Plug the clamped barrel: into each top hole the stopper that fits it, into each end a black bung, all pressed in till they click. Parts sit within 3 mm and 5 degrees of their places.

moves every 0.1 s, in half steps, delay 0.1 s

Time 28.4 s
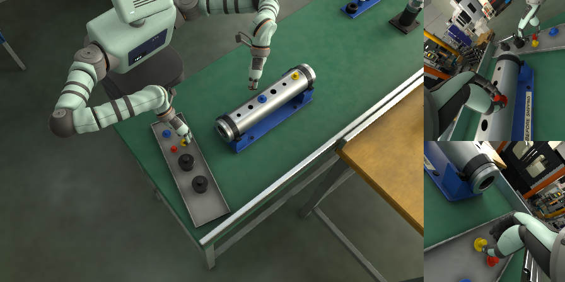C563 R462778399500600500573500432025t513520605i517558605m504558605e374729388 L530752438499600500511500599007t513473604i518452605m504455605e539738528

L595498522499496497500
L586502522501496498500
L564506517
L541506509
L519502503
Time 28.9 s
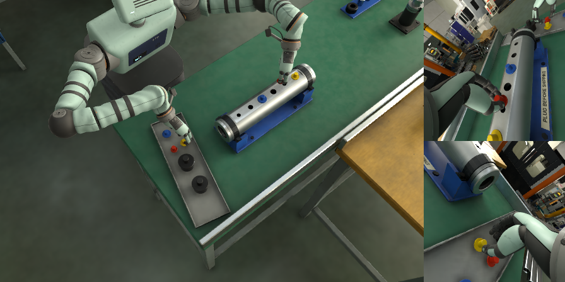C563 R462778399500600500573500432025t513520605i517558605m504558605e374729388 L553753443499600500508500600007t513473604i518452605m504455605e540740530

L504498502
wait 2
R499498502
hold
R498498499 L496496500
hold
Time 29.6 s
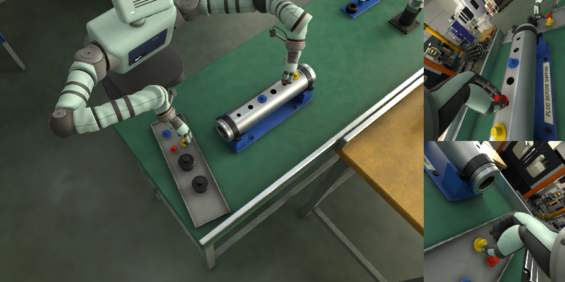C563 R462779399500600500573500432025t513520605i517558605m504558605e374729388 L554753443500600500508500600007t513473604i518452605m504455605e540740530

R497498501
hold
hold
L497500501
L500504500
L500508500
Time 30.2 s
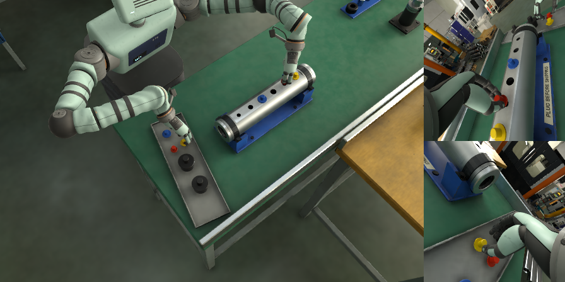C563 R462779399500600500573500432025t513520605i517558605m504558605e374729388 L554754443500600500508500600007t513473604i518452605m504455605e540740530

L497512501
L497516501
L499520502i500506498m500504498
L497528501
L498526499
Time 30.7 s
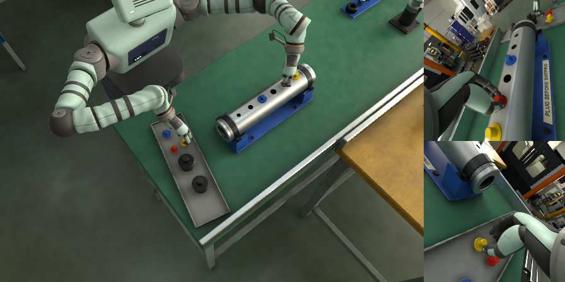C563 R462779399500600500573500432025t513520605i517558605m504558605e374729388 L555758443500600500508500600007t512473604i518452605m504455605e540742531

L497524501
L497526501
L497518501502500501500
L497510501
L497498501
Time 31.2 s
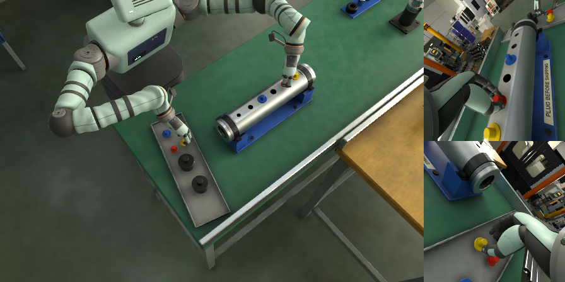C563 R462779399500600500573500432025t513520605i517558605m504558605e374729388 L555758443500600499507501600007t511474604i518453604m504455604e540743531

L497488501
hold
L495490502
hold
hold
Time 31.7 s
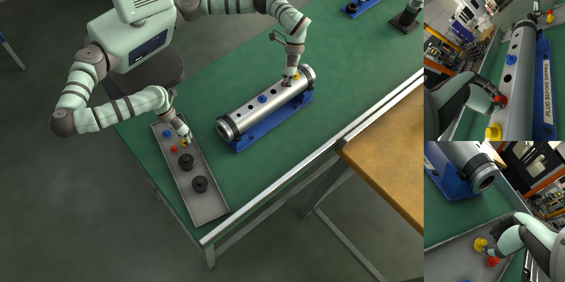C563 R462779399500600500573500432025t513520605i517558605m504558605e374729388 L555757443500600500507500600007t512474604i518452605m504455605e540742531

R495506502 L495496502t501491497i499505498m500503498
R493514501t500504500i500497500m500497500 L496498500t500497499i500502499m500501499
R495522502t500506500i500495500m500495500 L496494500t500501500i500499500m500499500
R497526501i500495500m500495500 L496490500t500501500m500499500
R497520501t500505500i500495500m500495500 L497484501t500502500i500498500m500498500
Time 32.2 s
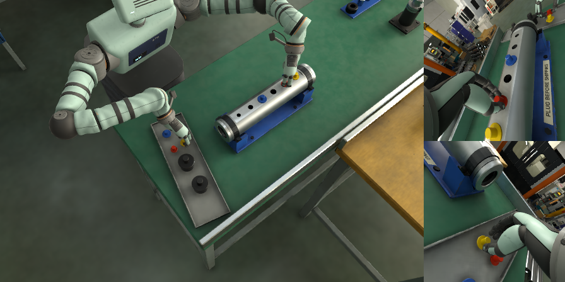C563 R461783399500600500573500432016t513525605i517554605m504554605e374731387 L555757443500600500508500600011t512476605i518451605m503453606e540742531

R497512501t500505500i500495500m500495500 L498476504t501502500i500497500m500498500
Rt500505500i500494500m500495500 L506466510t501505500i500494500m500493500
Rt499500500i501500500m500494500 L516460516i500493501m500490500
Rt500499499m500494499 L521470516t500502500
Ri500500499m500494499 L517480514i500497500
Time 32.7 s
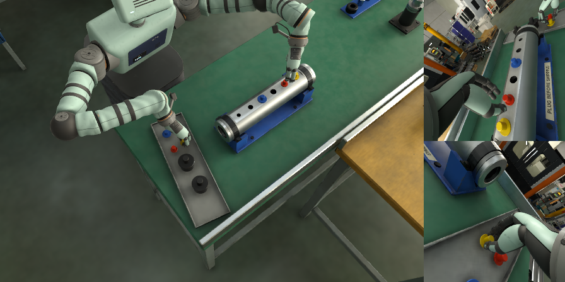C563 R461785399500600500573500432010t513527605i518552606m504547606e374732387 L558749446500600500508500600024t512480605i518444606m503444605e540738530

R497488501t500506499i500494499m500500499 L509490509t500499500i500498500
R499470502t501512497i499492498m500500499 L502494505
R511448506t501513497
R526430512t501511497i499493498m500498499 L497496501
R543424517
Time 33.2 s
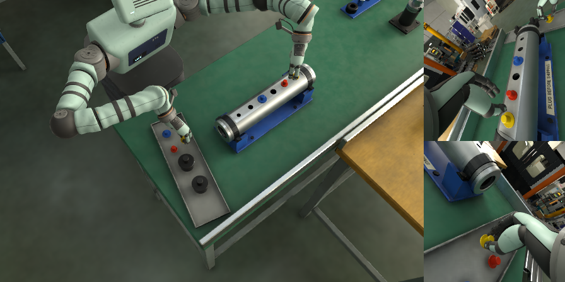C563 R464775400500600500573500432007t513529605i518551606m503547605e377728388 L559748447500600500507500600025t512479605i518442606m503442605e540738530

R561424522i500492497
R571428525t501509497i500491497m500497499
R574434527
R576440528t501511497i499491497
R580444530t501513496i499490496m501497498
